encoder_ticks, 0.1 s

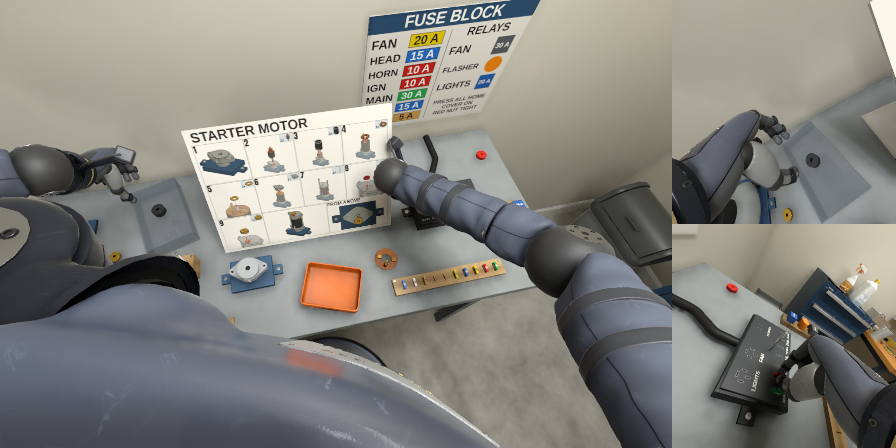R joints 57 -2 -97 58 29 -101 136, 551 -52 47, 11 -13 -99, 42 -89 17, 0, tips 13 43 122, 17 55 125, 6 45 63, -10 43 56, -22 42 51. L joints 70 115 -112 120 25 -37 88, 276 573 161, 0 0 -100, -75 -66 0, 44, tips 15 -17 124, 23 -77 125, 6 -76 125, -10 -40 66, -21 -39 60. Torso joints 858. Base. Head 23 63. Camera 105 25 709, 42 18 -89, 39 -92 0
2701,2031,946,2714,2376,902,3594,0,13,43,122,17,55,125,6,45,63,-10,43,56,-22,42,51,2845,3360,772,3418,2328,1631,3049,44,15,-17,124,23,-77,125,6,-76,125,-10,-40,66,-21,-39,60,858,0,0,2048,2308,2765

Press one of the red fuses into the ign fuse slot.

2675,2015,959,2676,2346,914,3581,0,19,73,106,23,20,104,6,45,63,-10,42,56,-22,42,51,2845,3355,774,3415,2331,1628,3048,44,15,-17,124,23,-77,125,6,-75,125,-10,-40,67,-21,-39,60,858,0,0,2048,2307,2764
